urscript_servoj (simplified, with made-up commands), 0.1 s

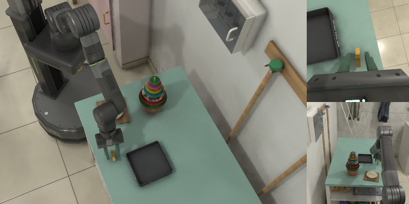R joints 34 55 75 -16 24 -152, 573 -450 46, 30 -34 -89, -75 -67 0, 36. Torso joints 441. Base. Camera 887 -887 1454, -17 47 -87, 91 42 5
servoj([0.5915, 0.9670, 1.3176, -0.2837, 0.4151, -2.6569])
rq_move(172)
set_torso([0.441])
set_base([0.000, 0.000, 0.0000])

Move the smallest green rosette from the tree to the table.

servoj([0.5857, 0.8977, 1.3086, -0.2488, 0.4881, -2.6914])
rq_move(112)
